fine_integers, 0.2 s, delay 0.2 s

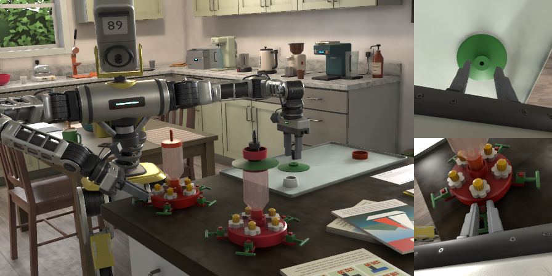R 426 -43 32, 19 80 -57, 97 -23 0, 15. L 323 487 51, 0 -1 -100, -99 -12 0, 41. Base. Camera 1742 -346 486, -91 34 -22, 36 93 -5
42626,-4291,3234,-18531,-14746,-9701,1477,32270,48668,5068,23516,-20750,44,4145,0,0,0

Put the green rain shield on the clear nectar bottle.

42639,-4287,3234,-18530,-14737,-9698,28,32319,48681,4748,23609,-20672,51,4145,-2,1,0
